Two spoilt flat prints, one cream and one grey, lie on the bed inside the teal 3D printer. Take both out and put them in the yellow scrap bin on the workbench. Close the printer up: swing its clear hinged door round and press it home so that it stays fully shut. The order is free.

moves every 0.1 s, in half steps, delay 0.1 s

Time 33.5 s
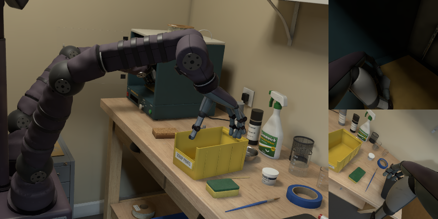C518 R545596492500600500590500543114t515476637i521609641m504609641r487610636l472611618e441570504 L510632752557581514524500403019t515483622i516434622m507465573r491467564l478467558e407586663

Li500503499m500499497l500499497
hold
hold
hold
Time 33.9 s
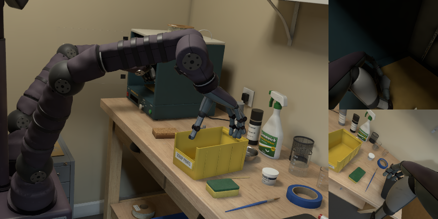C518 R545596492500600500590500543114t515476637i521609641m504609641r487610636l472611618e441570504 L508630751557581514524500403019t515483622i516434622m507464569r491466561l478466554e405584662

L479494487501504501500
L458488471503510503500
L429482446507518504500
L406476429508526506500
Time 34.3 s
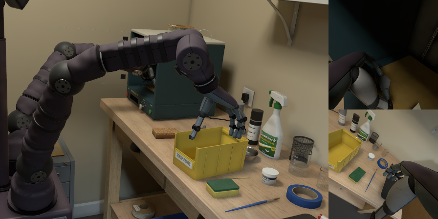C518 R545596492500600500590500543114t515476637i521609641m504609641r487610636l472611618e441570504 L505629748557581513521502402019t515483622i515434622m507464569r491466561l478466554e402582661

L393476415510530507500
L387474409510532507500t501496499i501504500r500499499l500499500
L396474398510534507500t501495499i501505499m500499499l500499499
L410472387511536509500t501494498i501506498m500499498r500499498
